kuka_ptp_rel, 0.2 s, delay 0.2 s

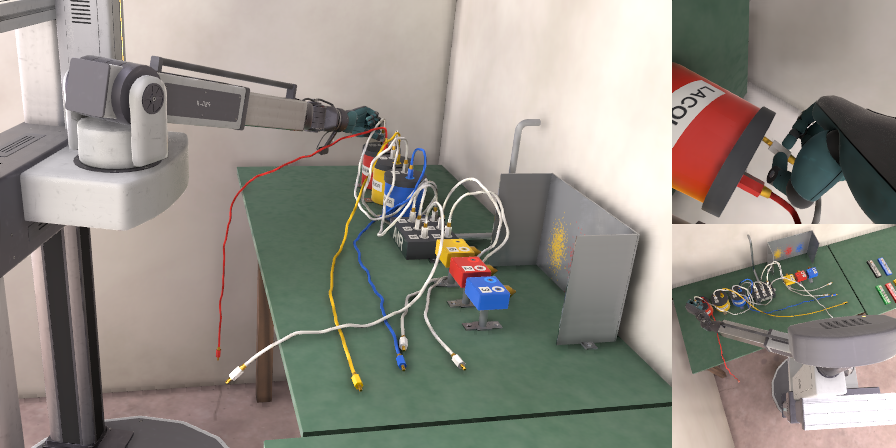R joints -68 75 259 -94 -31 19, 507 775 945, 97 -1 -24, 1 100 1, 0, tips 20 36 105, 19 56 103, 7 32 69, -8 29 64, -17 31 57. Torso joints 696. Base. Camera 611 -1306 1518, -10 92 -38, 99 13 5

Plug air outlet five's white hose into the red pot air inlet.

PTP_REL {A1 -0.01, A2 0.28, A3 -1.4, A4 0.44, A5 0.00, A6 -0.52}
GRIP(0.3)
